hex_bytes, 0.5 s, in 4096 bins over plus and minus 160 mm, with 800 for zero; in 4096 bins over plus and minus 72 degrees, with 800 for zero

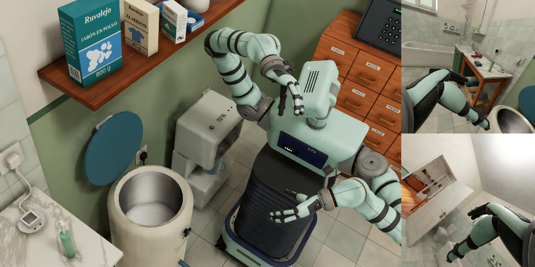R 294 642 685, 15 68 -71, 19 -73 -66, 81, tips 13 -9 104, 18 87 105, 3 88 105. L 336 937 607, -69 55 48, 55 -3 83, 81, tips 13 10 103, 18 -89 104, 3 -89 105. Camera 1984, 8 73 67, 99 -11 0

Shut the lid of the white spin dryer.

3FB70CCF083383472A8058028F58047FF7138038017098007FB7F8802800800800000800800800800800800800800800
